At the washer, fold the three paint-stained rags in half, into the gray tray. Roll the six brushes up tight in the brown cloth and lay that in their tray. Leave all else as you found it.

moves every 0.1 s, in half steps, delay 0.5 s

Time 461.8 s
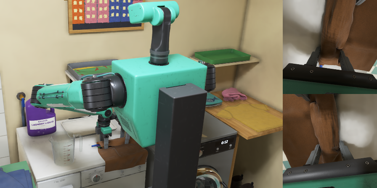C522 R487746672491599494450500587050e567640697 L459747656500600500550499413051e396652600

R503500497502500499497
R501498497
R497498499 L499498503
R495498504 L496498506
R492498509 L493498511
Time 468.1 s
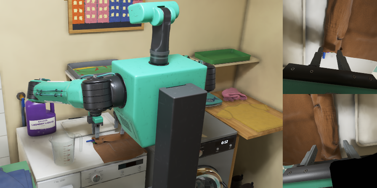C522 R479736684491599495450499587072e565636697 L445737666500600500550499413028e393645599

L482522491
L489524493
L496522495
L501518497500500500504
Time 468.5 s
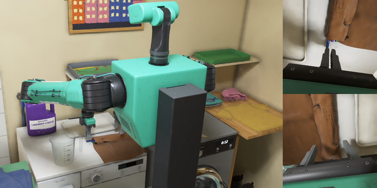C522 R479736684491599495450499587072e565636697 L435739662500600500550500413005e387644593

L502512499500500500504
L502508499
hold
L501500497
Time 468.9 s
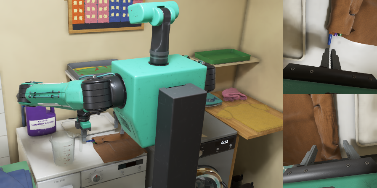C522 R479736684491599495450499587072e565636697 L430744660500600500550500413005e386646590

L501498497
hold
L501498497502500499503
L501498497502500499503
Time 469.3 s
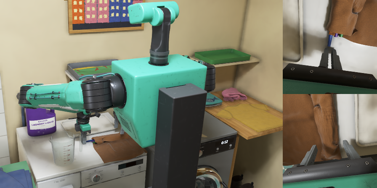C522 R479736684491599495450499587072e565636697 L430747660500600500550500413009e387648590

L501498497500500500495
hold
hold
L502498499
L503498501
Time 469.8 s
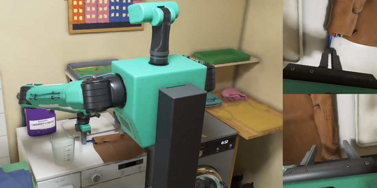C522 R479736684491599495450499587072e565636697 L430747660500600500550500413012e387648590

L504498501
L509498501
L511498503
L512498505e508496512
L510498505
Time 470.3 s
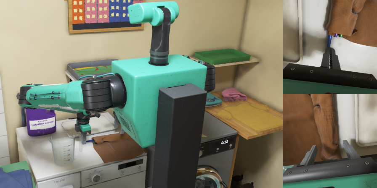C522 R479736684491599495450499587072e565636697 L430747660500600500550500413003e387648590

L510498505
L511498503
L512498505
L512498505
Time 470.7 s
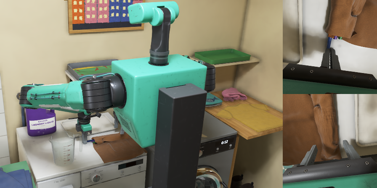C522 R479736684491599495450499587072e565636697 L432747661500600500550500413003e388649591

L512498505
L509498503
L509498503
L512498505
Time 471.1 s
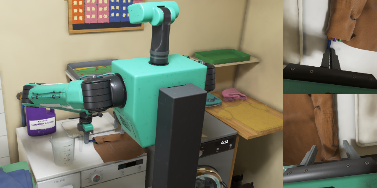C522 R479736684491599495450499587072e565636697 L434747662500600500550500413003e389648593

L512498505
L511498503
L509498503
L509498501
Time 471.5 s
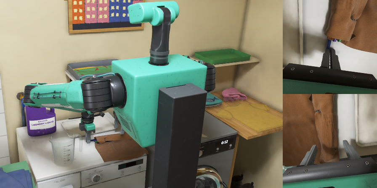C522 R479736684491599495450499587072e565636697 L436747663500600500550500413003e390649595

L506498500
hold
hold
L499492498
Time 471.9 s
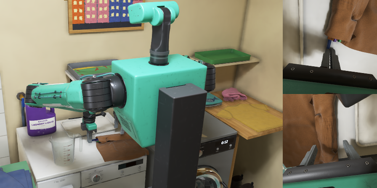C522 R479736684491599495450499587072e565636697 L438747665500600500550500413003e392649596

L499486496501500502505
R503496497 L503478495501500504500
R506496494504500501500 L508470491504500505508
R513494489510500505500 L517462488507500510500
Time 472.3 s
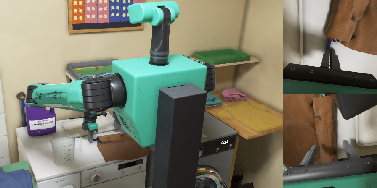C522 R479736684491599495450499587072e565636697 L439747665500600500550500413003e393649597

R520494485515500508500 L528460483509498516510
R531492479521500508500e518486503 L541464476512498519500e506474519
R537492471524500509496e520490502 L545468469517498522508e511482520
R539492464526500510500e525500500 L542478461521498520500e509494514
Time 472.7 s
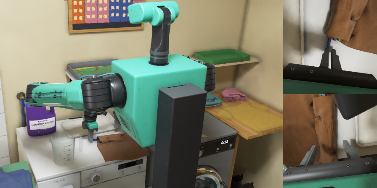C522 R479736684491599495450500587072e565636697 L439745665499600500550501413007e392648597

R540492460527502512500 L538486454523498520507
R541492457527502512500 L537490450523498520500
R540492456527502512495 L536492449523498520507
R542492455529502512500 L536492449523498520500
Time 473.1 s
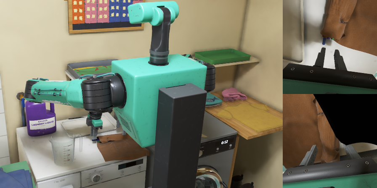C522 R483735682486599506450488586072e568634698 L445737662489599507550512414025e391643598

R542492455530500514500 L535492447524498517506
R540494456528500514500e507540489 L533494447524498517500
R540496456527502512497 L533498447525498519503
R538500456530502514500e503562482 L530502448525498519500e545542523
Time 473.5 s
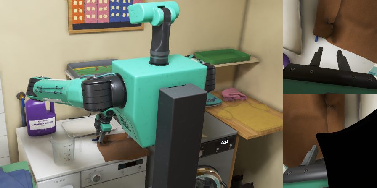C522 R491733674478594525453467582068e575636698 L453734653473594523547533419040e393643601

R537508459530502514500e522586470 L527508447524498517500e546546519
R537514459528502514500e539598458 L523514448526500515500e546550513
R535516459528502514500e545596452 L522516451526500515500
R529514466523502512500e540578454 L518514458521500512500
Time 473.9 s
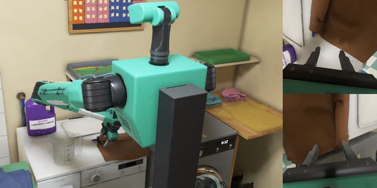C522 R500732664469584544458447573063e578645696 L460732642461584538543554427053e399650603

R523510474518500509500e534556462 L514512466516500510503e546522519
R518508477515500508500e529544467 L516514470513500508500e577478563
R520510477518500509500e528546464 L510512474513500508500e615440597
R530514469523502512500e536556449 L505506484511498507500e595450572
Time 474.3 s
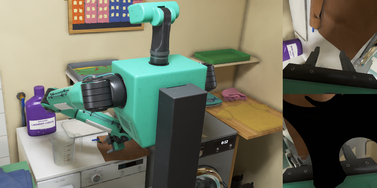C522 R508733655462570560465429561060e582661690 L466734631450569553535571439056e408660607

R533514466523502512500e541556445 Le541478529
R519506475e526532464 L498500494
R503500489505500503500
hold
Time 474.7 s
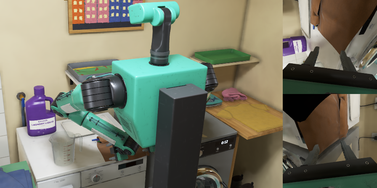C522 R513736649458558570471419550060e590675681 L470737624446557561529581450059e421664614

hold
hold
R497496499497500497500e506496500 L498496501497500499500
R490492503492500496503e515496500 L496494508494500496500
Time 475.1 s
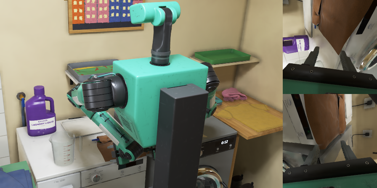C522 R519739644455545577477411539060e597685671 L471738622443552564526585454059e433658623

R484486509487500494500e521492500 L490490520487500494500
R479482513484500488503e521490501 L486486528482500491500
R476478518479500486500e510482511 L486482536480502490500
R473476519477500486503 L484482541477502488497
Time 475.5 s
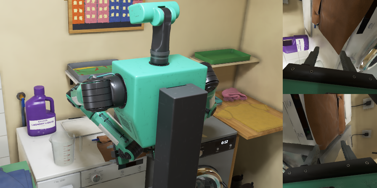C522 R519739644455545577478411539060e597686671 L471738622443553564527585454059e433658623

R469474521474500485500 L482482543477500486500
R468476519474500485504 L481482544476500485500e436448477
R468484517472500486500 L478486543476500485500e430468464
R467490515472502486503 L476490543478502484500e430480457
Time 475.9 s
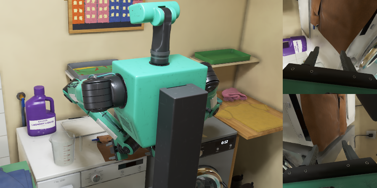C522 R516736646458554573473416546066e601684671 L469736626446560559530579447059e428651623

R467498515473502488500 L474496542480502483500e442480462
R467502515473502488504 L470500543481502485500e455474470
R467506515471502488500 L470500545481502485500e465470477
R465506515471502488503 L472502545480502483500e470470480
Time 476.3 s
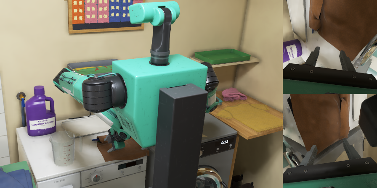C522 R510732651465570562465429561073e599679676 L465733636453575547537565434056e417638621

R466508513471504488500 L472502543480502483500
R466506513474504490500 L472502543480504483497
R468508510474502490500 L467504540482506483500
R470508510472502490500 L465506541484506482494
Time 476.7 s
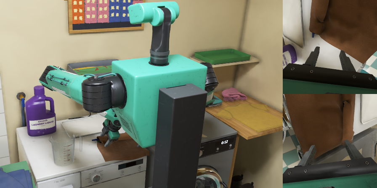C522 R503731654473585546460447574080e594675680 L460732645463586534543549424056e404633614

R473512507472504492500 L462510538484508482500
R476516504474504491503 L461512536486512482497
R482514502477504493500 L464512531488512483500
R484512501480502496500 L468510525489510485500
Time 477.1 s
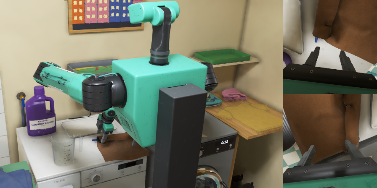C522 R496733658482594528458467585083e588672683 L454733655474594521547531417054e399628610

R489508499486502496500 L476508518493508490500
R494504500491502497500 L485504511496506493500
R497500499
hold
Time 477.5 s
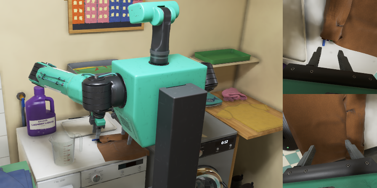C522 R490736660489599508459488590085e583672684 L446735664489599510545515412045e395628606

hold
hold
R501504497 L497502497500500500492
R499508498 L494508494500500500476e503504503
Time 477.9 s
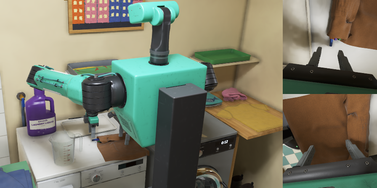C522 R487738661492600497460500592086e580672684 L440737668498600505540505409045e394631604

R499512498 L491514490
R501516497 L490518489500500500488
R501520497 L488524489
R499522498 L491526490
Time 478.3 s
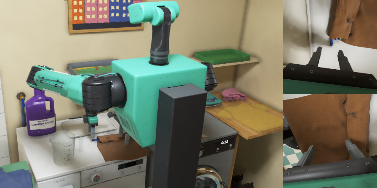C522 R487738660492600496460500592086e580672684 L440737668498600505540505408045e394631604

R500518500 L494524494
R502514499 L499520496
R501508497 L499512498
R501506497 L501506497501500502503
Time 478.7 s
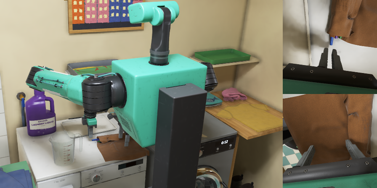C522 R487741660492600496460500592086e580673683 L438740667498600504540505408008e393632603

L501502497501500502503
L501500497500500500495
hold
hold
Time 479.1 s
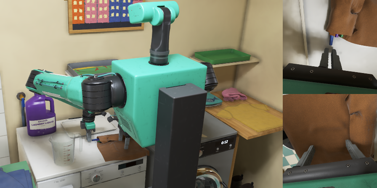C522 R487745661492600496460500592086e580675682 L437746666498600504540505408008e393635603

hold
hold
hold
R501502497
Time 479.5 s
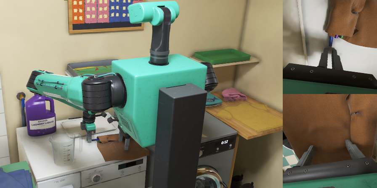C522 R487746660492600496460500592086e580675682 L437747666498600504540505408010e394636603

R499504498
R499504498
R501504497
R501504497500500500497
R502506499
hold
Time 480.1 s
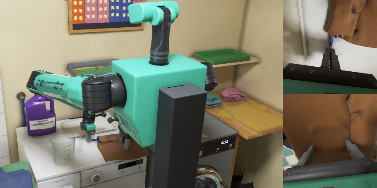C522 R487747660492600496460500592086e580675682 L437747666498600504540505408003e394636603

R501504497
hold
hold
R501504497500500500503
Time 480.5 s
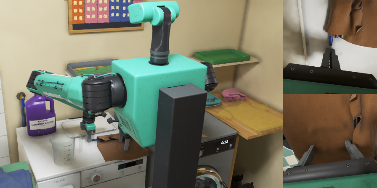C522 R486747660492600497460500592083e580676681 L437747666498600504540505408003e394636603

L502498499
R504504499500500500497 L504498499
L506498500
L509498501
R501504497 L509498503
L509498503
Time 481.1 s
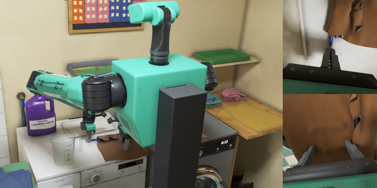C522 R486747660492600497460500592085e580676681 L437747666498600504540505408003e394636603

L509498503
R501504497500500500503 L511498503
L511498503
R502504499500500500497 L511498503e510498511
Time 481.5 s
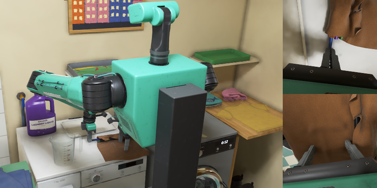C522 R486747660492600497460500592083e580676681 L438747666498600504540505408003e394636604

L510498505
L510498505
L509500503
L511500501
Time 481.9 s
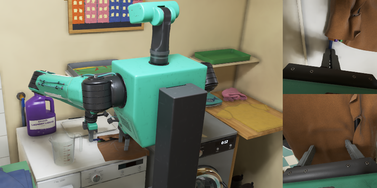C522 R486747660492600497460500592085e580676681 L440747667498600504540505408003e395637605

L509498501
R501504497500500500503 L507498502
L504498501
L504498499
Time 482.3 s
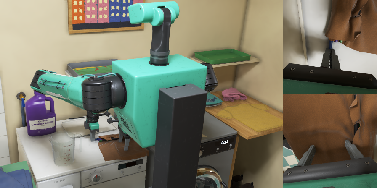C522 R486747660492600497460500592082e580676681 L442747668498600504540505408003e397636607

R502504499500500500497
hold
hold
hold
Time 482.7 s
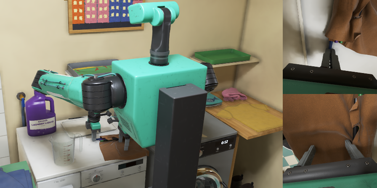C522 R486747660492600497460500592084e580676681 L443747669498600504540505408003e398637608

hold
hold
R501504497500500500503
hold
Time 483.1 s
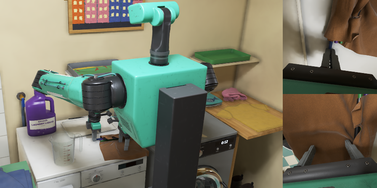C522 R486747660492600497460500592082e580676681 L444747669498600504540505408003e398637608

hold
R502504499500500500497
hold
hold
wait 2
